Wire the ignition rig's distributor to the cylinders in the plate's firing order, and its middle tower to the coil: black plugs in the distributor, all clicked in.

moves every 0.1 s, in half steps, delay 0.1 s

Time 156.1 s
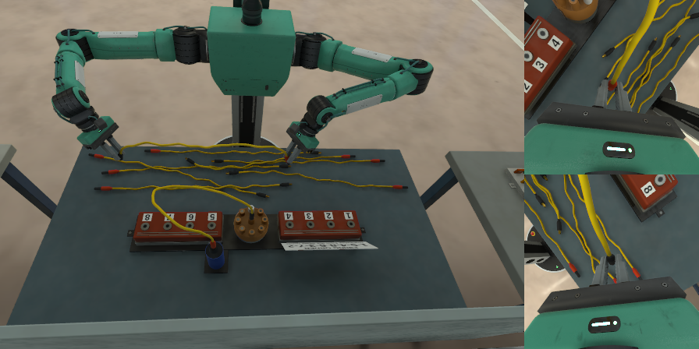C555 R395698400541589482459500409015e339656497 L538699405461589476448500586015e643642459

R621500467482522471500e508494471 L554500468482480525500
R617500466486522477500e511488455 L552498468485480519500
R615500468489520485500e514486439 L548500469487480513500
R614500470491520489500e524484423 L546502471491480509500
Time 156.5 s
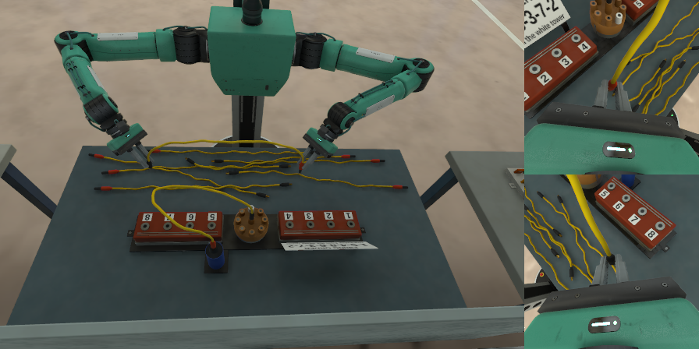C555 R424698391554575462442500418015e341654486 L551700397449574456434500575015e654652478

R612500470494520494500e533478410 L544502471496480506500
R612500470496520498500e543474399 L544502469498480502500
R611500468498522500500 L540502469498480500500e500500502
R611498468500522498500 L537502467498478500500e498494496
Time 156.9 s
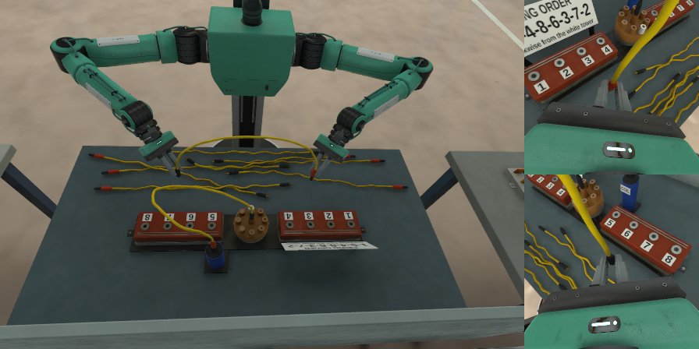C555 R446698385551571452432500427015e347650471 L560701391453571447425500566015e656653481

R607498464500524498500 L527502460500476500500
R601498457498528500500 L513504455500476500500
R596498445498532500500 L494504443500472500500
R589498436500534498500 L479506432500468500500
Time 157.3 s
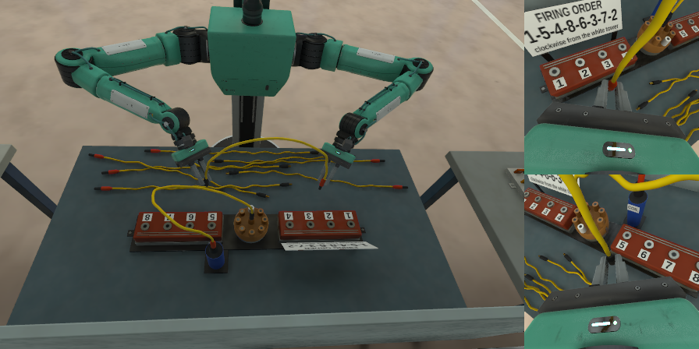C555 R470698376542571444420500440015e364646447 L566702382463571440414500552015e654653477

R580502424500532498500 L470508422500470500500
R570508415498528500500 L468510417498474500500e446498414
R560508414498520500500 L471512426498482500500
R554510420500512500500e588510454 L477510436500490500500
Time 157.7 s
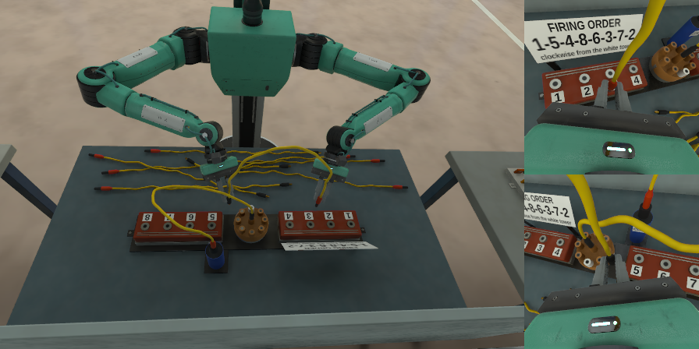C555 R489700359527571435408500461015e387647427 L561704364478571433405500532015e644653460

R538518441e562510470 L485518457500496500500
R521524465498502500500 L492522477498498500500
R507516486 L494516494
R498504498
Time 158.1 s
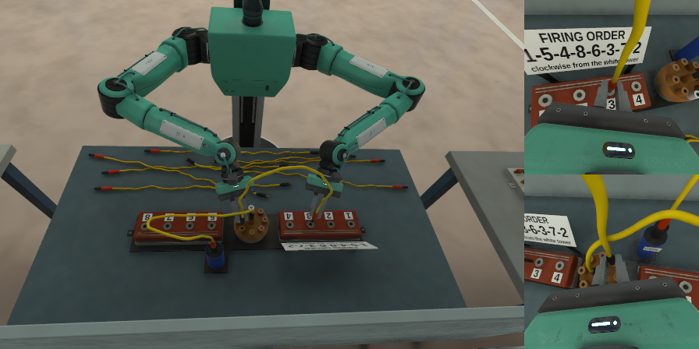C555 R499704345524571434406500466015e401649420 L558709353481571432404500527015e637654451

L500496504500500500500
hold
hold
hold
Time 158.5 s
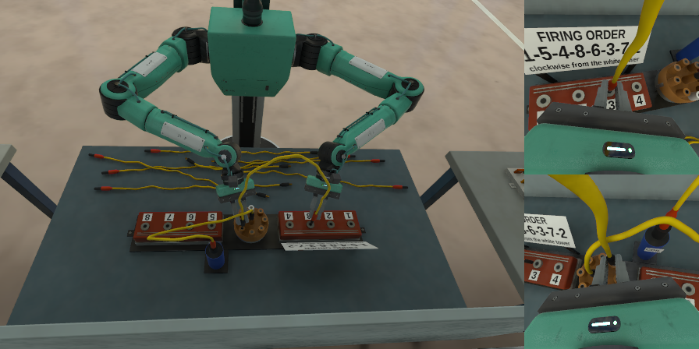C555 R499705345524571433406500466015e402650420 L558709353481571432404500526015e637655451

R496498502 L496498502
hold
R496498502
L498498502
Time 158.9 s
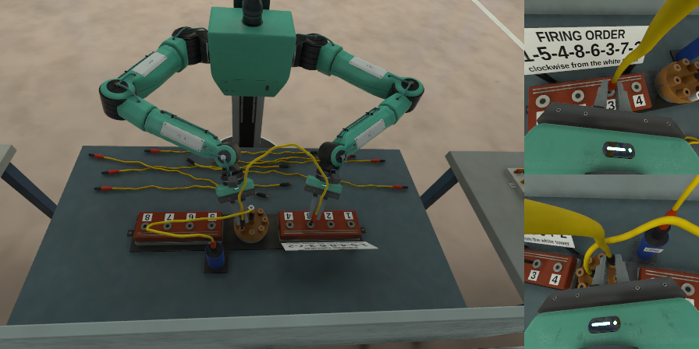C555 R498705345524571434406500466015e401650420 L557709353481571432404500526015e637655451

hold
hold
R500506502 L500506502
R500512502 L500512504
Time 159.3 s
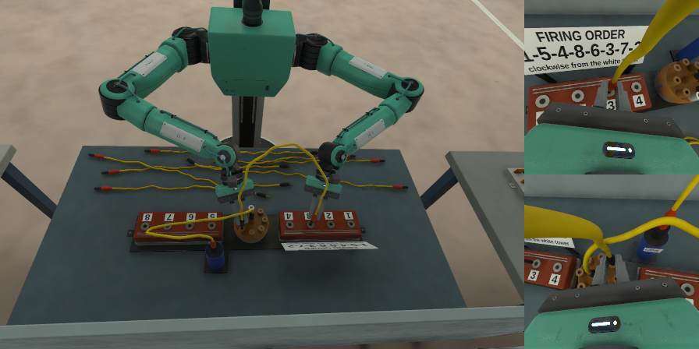C555 R498705345524571434406500466015e401650420 L557709353481571432404500526015e637655451

R498514502 L498514502
R498512502 L498512502
R498512502 L498514502
R500512502 L500516502
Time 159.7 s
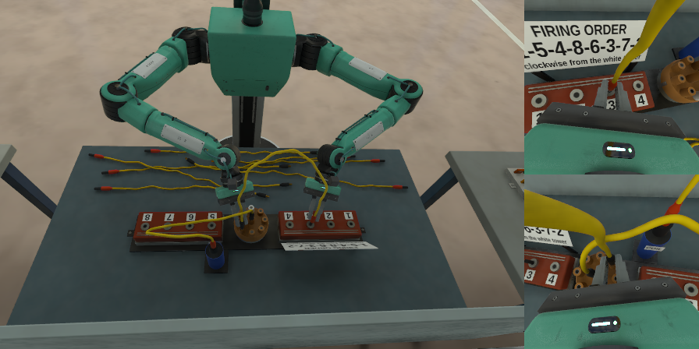C555 R498708345524571434406500466015e401652420 L557713353481571432404500526015e637656450

R500510502502500500500 L500514502
hold
hold
hold
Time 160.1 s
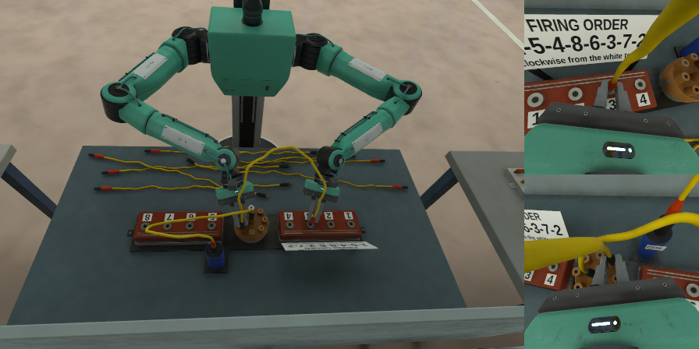C555 R498709345524570433406500466015e401653420 L557715353481570431404500526015e637658450

hold
R498514502504500500500 L498512502
R498522502 L500522502502500500500
R498526502506500502500 L500528502506500498500
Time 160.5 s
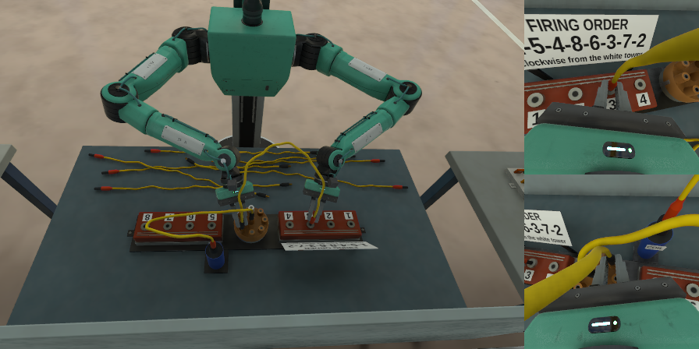C555 R498709345524570433406500466015e402653420 L557715353481570431404500526015e637658450

R498528504508500503500 L500530502e491500487
R498534504 L500534502508500499500
R498538504510500505500 L500540502
R498542504512500505500 L500544502510500497500
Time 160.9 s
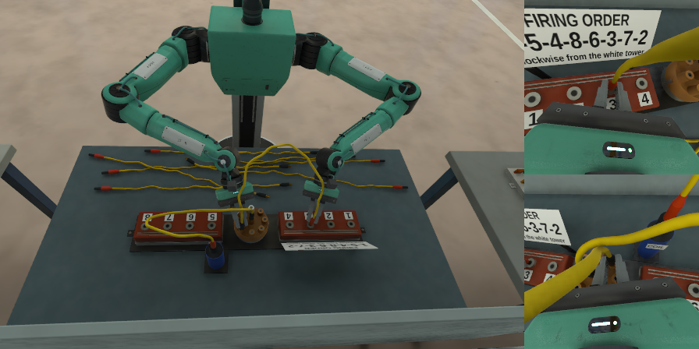C555 R498710345524570433406500466015e402654420 L557717353481570431404500527015e636658449

R498542504 L500550504512500497500
R498538504
L500534504
hold
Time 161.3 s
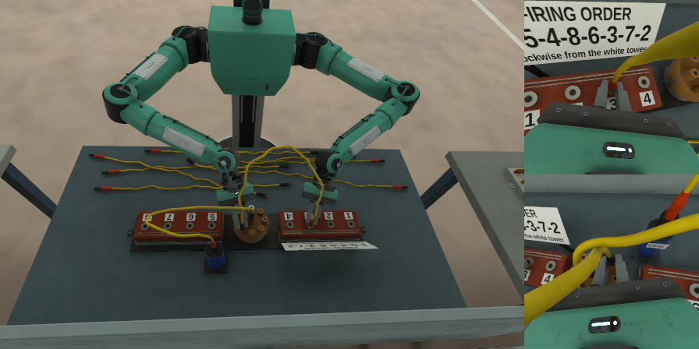C555 R498711345524571433406500466015e402655419 L557719353482571432404501527015e636659449

hold
hold
hold
R498524504508500503500e506496498 L500522504504500500500
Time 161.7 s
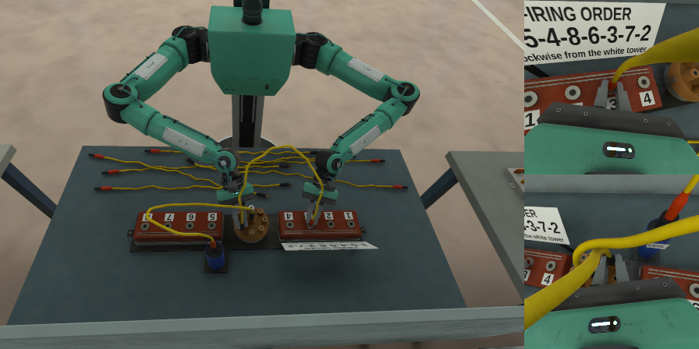C555 R498711345524571433406500466015e402655419 L557719353482571432404501527015e636659449

R498512502504500500500 L500510502502500500500
R498502502 L500500502500500502500
R498494502502500500500 L500494502
L500492502
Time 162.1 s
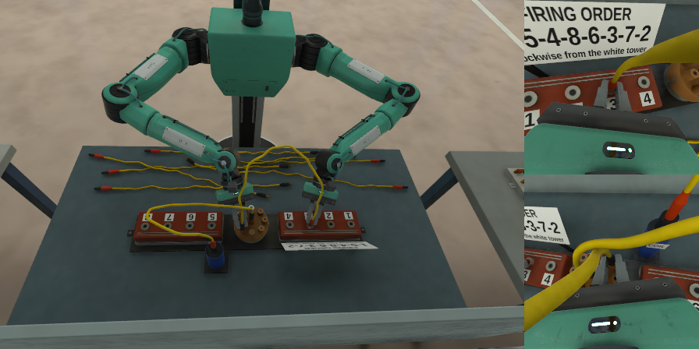C555 R498711345524571434406500466015e402653420 L557719353481571432404500527015e636660450

L500492502498500500500
hold
hold
R498496504 L498496504500500500500
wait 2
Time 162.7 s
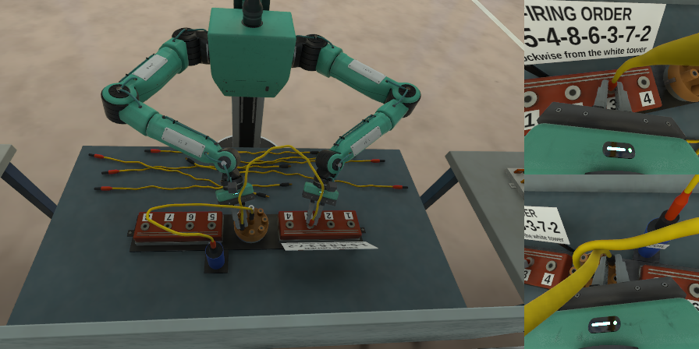C555 R498711345524571434406500466015e402653420 L557719353481571433404499527015e637660450

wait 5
R498496504500500500510 L498496504500500500510
R498496504500500500508 L498496504500500500508
R498498504
L500502502
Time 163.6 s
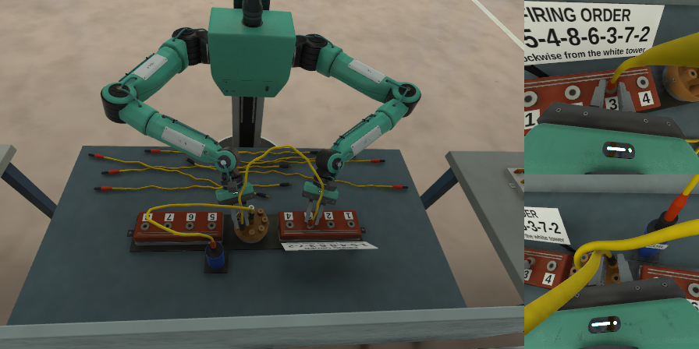C555 R498711345524571434406500466023e402653420 L557718354481571433404499527023e637659450

L500502500
R493492516 L503492514498500500500
R483476539498500500506 L509476537498500498506
R462460559500500500500 L513466565506506496500
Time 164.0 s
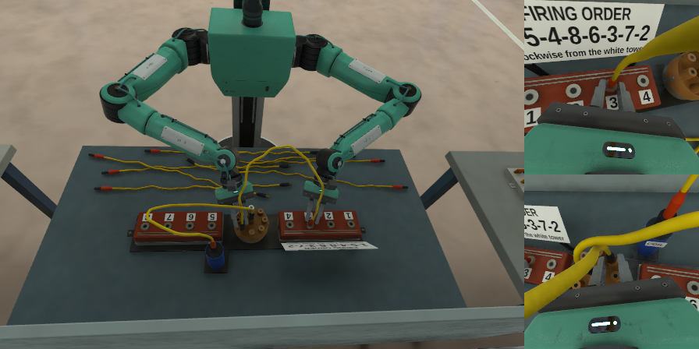C555 R497710347524571434406500466024e401653420 L558718355481571432404500527023e637659451

R437454570504498500500e429472537 L514462589519516493500
R426460577512490505500e422464547 L508468589527522490500
R429474591523480510500e426464551 L496478578531526488500
R428488587531472514500 L485490563533528484500
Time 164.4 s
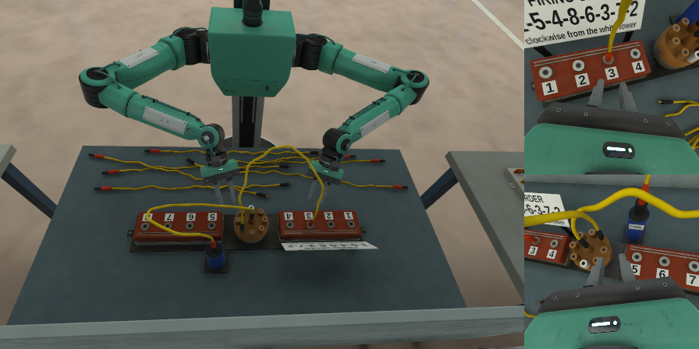C555 R484701363525575439408500461029e386646428 L560711373478581446408500538029e644653460

R417498570535468519500 L476496550535530482500
R406504553535468521500 L469498540533530480500
R399508543534468523500 L467500534532528478500
R395510535532468526500e470496532 L466504532530528476500e446472442
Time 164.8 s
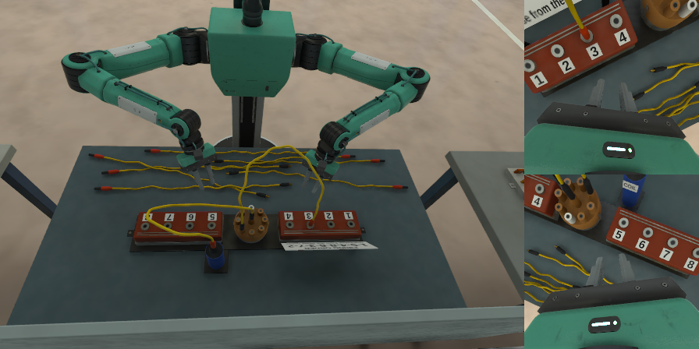C555 R465701377525591466419500441029e372642440 L555710383481594472418500558029e640648455

R392510528532466528500e476496524 L464504529528530476500
R388510524530468528500e483498519 L466504528526528476500
R386512524528468530500e487496515 L466504526526528474500
R388510524526468534500e491496511 L466504526524528472500
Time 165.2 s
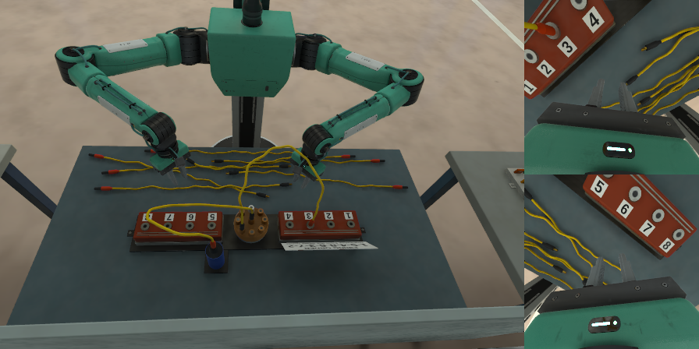C555 R441703383510599492436500423029e365642447 L548711389496600496433500574029e629642444

R388510522523468536500e493494510 L466504528522528470500
R390512520519468535500e493496510 L466506528520528469500
R388512522517468537500e491498511 L466506526518528469500
R390514520515468539500e491498511 L468510524516528467500
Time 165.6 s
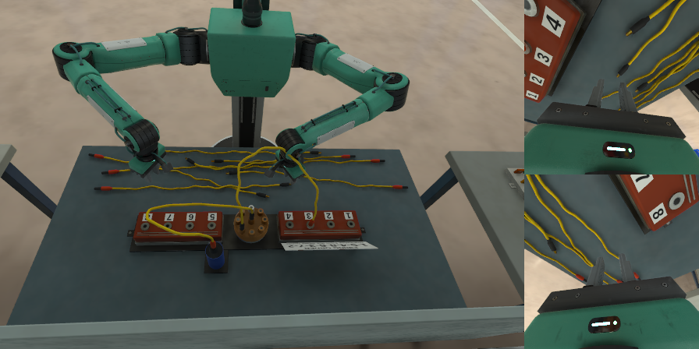C555 R417706387484599507457500410029e362641450 L540712394520597511451500587029e611638432

R396520519515468539500e491502509 L468514524514528467500
R400530519513468539500e491506509 L470520524512528467500
R407538517509468541500e489508511 L472526522510528467500
R419546516505468540500 L476532520508528467500
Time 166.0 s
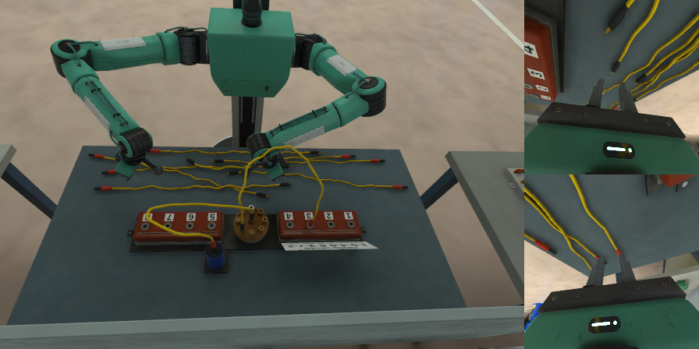C555 R394712391455589509481500402029e359641454 L533716399547587515471500596029e592637424

R429556513503470538500 L479538517506528466500e399502481
R445556510502474532500 L483536513504522472500e407498487
R461548507500480526500 L489528509501516480500e434504493
R481530507499488516500 L496518506501510488500
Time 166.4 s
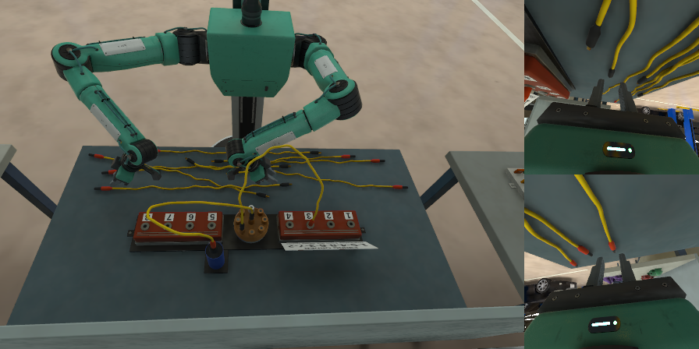C555 R379724393433574499502500400029e357645456 L528724402568573508489500599029e571638420

hold
R502498502
hold
hold
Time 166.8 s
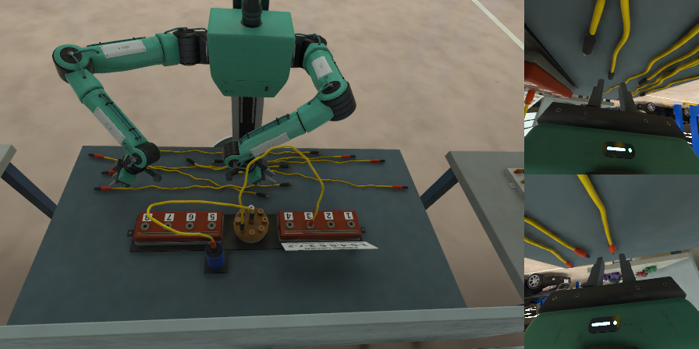C555 R378727394430571496506500400029e357646455 L528725402571571506492500600029e566639419

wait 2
R504496502 L504500504
hold
L504500502
hold
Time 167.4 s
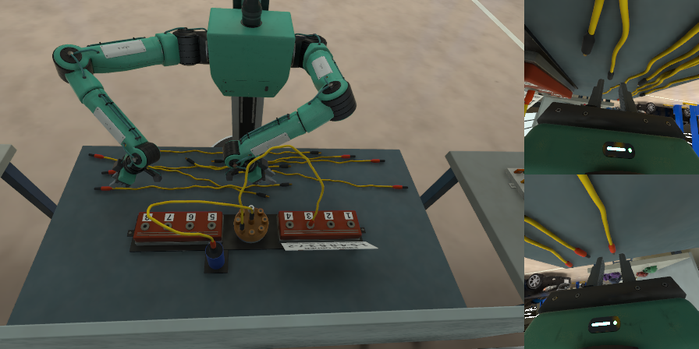C555 R378727394430571496505500400029e357646455 L528725402571571506492500600029e567639419

R502498502
R498500502 L506500502
R482506501 L524506504
R466514500 L544514505
R454524497e485524517 L558524506500498500500
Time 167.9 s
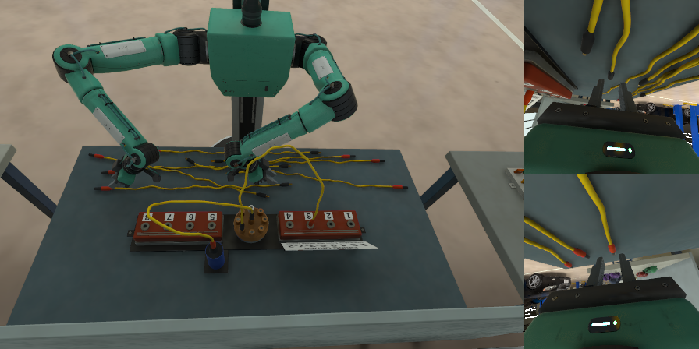C555 R376728393430571496505500400029e357647456 L530726402571571506492500600029e569639419

R454532497e487534513 L558532506
R470532500 L538534503
R488528501 L518532503
R498518500 L506520502
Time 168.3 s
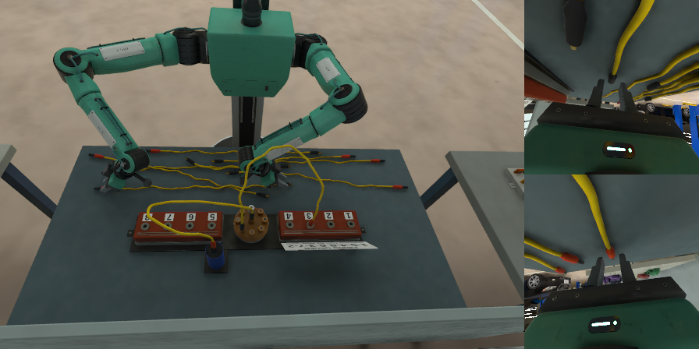C555 R367735393430571496505500400029e354652459 L541733403571571507491500600029e576642419

R502508502 L504510502
R504500502
hold
R504500502500500500472 L502500502500500500471
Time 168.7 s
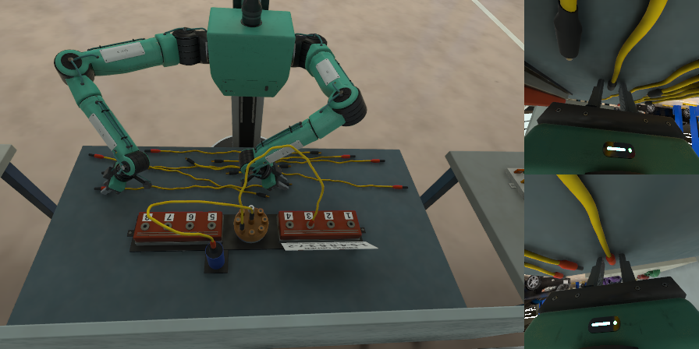C555 R367737392430571496505500400028e354653458 L542736403571570507491500600029e576644419

hold
hold
hold
hold
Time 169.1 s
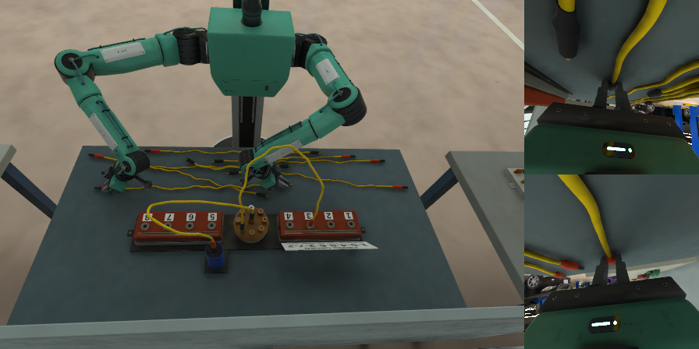C555 R367737393429571496505500400015e354653458 L542736403571570507491500600015e576644419

hold
R502472500498500496500 L500472500500500506500
R504440500499500490500 L498440500499500512500e523458512
R508412505502500478500 L498410502496500522500e550436524
R510398507502500466500 L498398504496500534500e578438534
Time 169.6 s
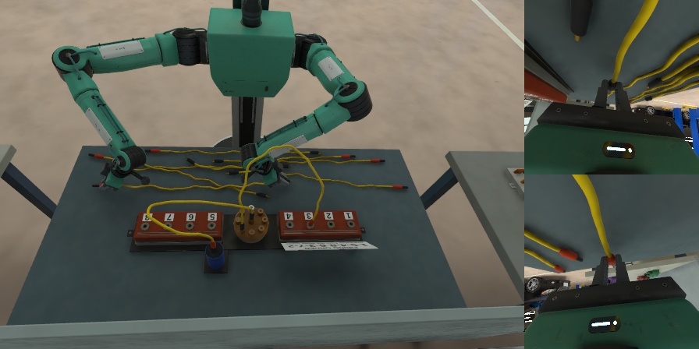C555 R368726392436577496506500400015e351650464 L541725403564577506491500600015e583635422

R514408507503500458500 L498408502497498544500e595454541
R520428503501500452500 L498426498496498550500e603472546
R526444502502500450500 L500442496496500550500
R532452502504500448500 L500450496494500550500
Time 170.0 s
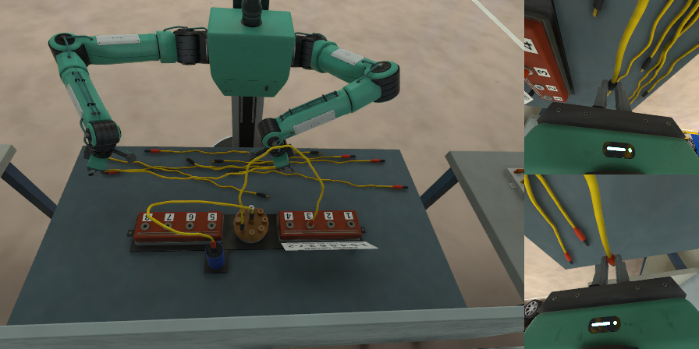C555 R372710393467594498506500400015e345648476 L540708403533594503491500600015e605628432

R540458503504502448500 L502458494494498552500
R548464503502506450500 L503464490494498552500
R554472500500510450500 L503472486494496550500e577532548
R556478496500514450500e498500506 L503476482494494550500e569536547
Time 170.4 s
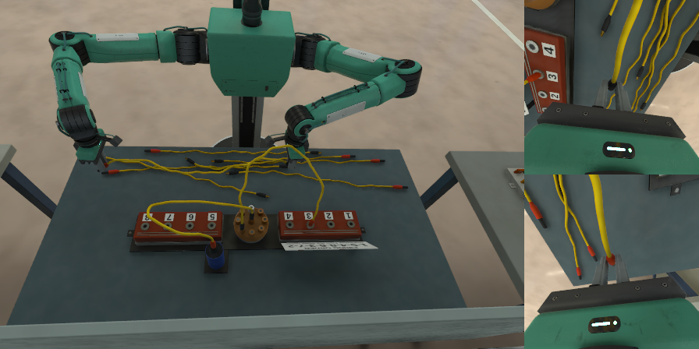C555 R380703393500600500502500400015e344649479 L540701401499600500489500599015e621632441

R559484492500516450500 L502482478494492550500
R561486488497520452500 L502488476493490548500
R559492486495524456500 L500494474493490546500
R561496484491526457500 L498496472491490543500
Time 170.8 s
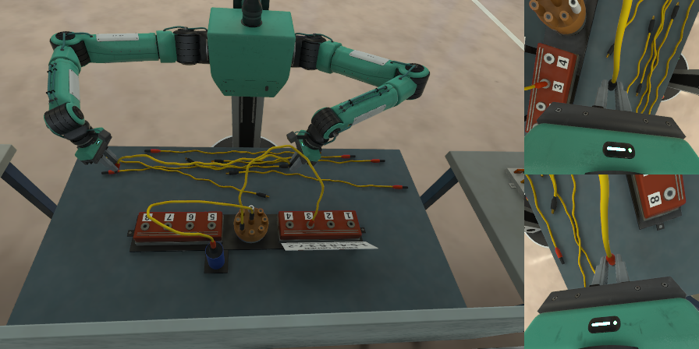C555 R393700391536593496488500401015e343650481 L540698396463593494483500599015e635641451

R568498481489528457500 L498498468491488541500
R572498477489532461500 L498498466491486537500e526536526
R584502472488538469500 L497500460492482533500
R596504469490542477500 L493498455492480526500
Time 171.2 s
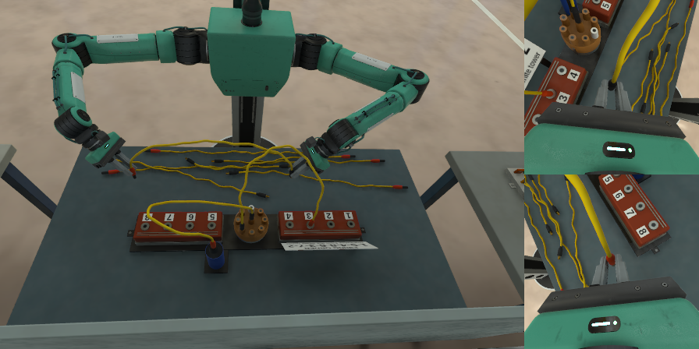C555 R408700385559577478465500406015e342654485 L539697388439577483473500596015e643651458

R605506465493546487500 L489500453495480514500
R605508465496548496500e522474443 L485498453498480506500
R597508465498548498500e531462430 L477498454498480502500e474486468
R587506464498544500500e538468423 L475498460498482500500e469480464
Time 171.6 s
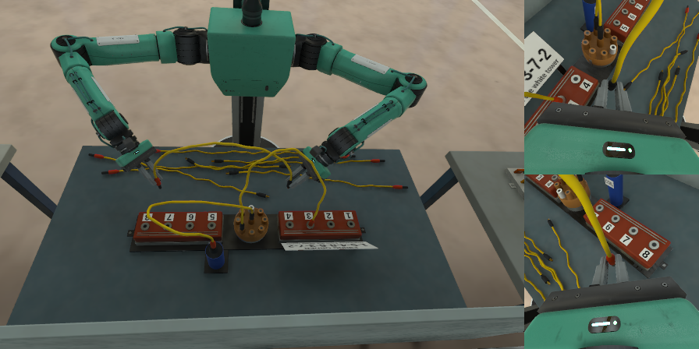C555 R432702376551571452431501428015e346650475 L535698376436570470457500590015e640653454

R581506460498544500500e544486413 L465498453500482500500
R576508451498546500500e555494404 L454500439500480500500
R560508444498542498500 L443502422500482500500
R540508443498532498500 L440504409500486500500
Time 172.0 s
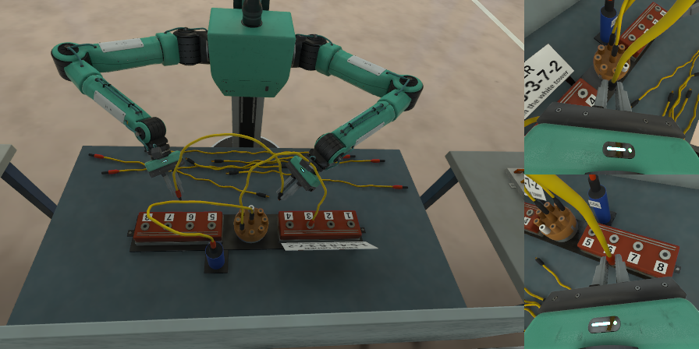C555 R448704365533571438412500453015e357647455 L525698362441570461445500584015e629649443

R526508442500522500500 L432508411500490500500e409502429
R522508439500516500500 L421510422498492500500
R520512449498510500500 L428516443
R512522467498506500500 L450524464500498500500
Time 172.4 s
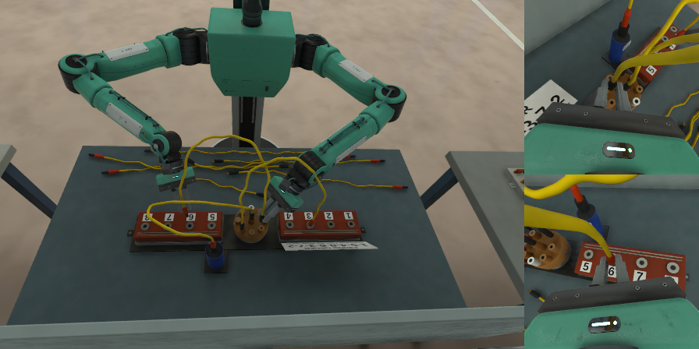C555 R453707353525571434406500465015e365648445 L511700345443570458441500580015e614650432

R507522484 L475520482
R504508496 L492510497
hold
hold
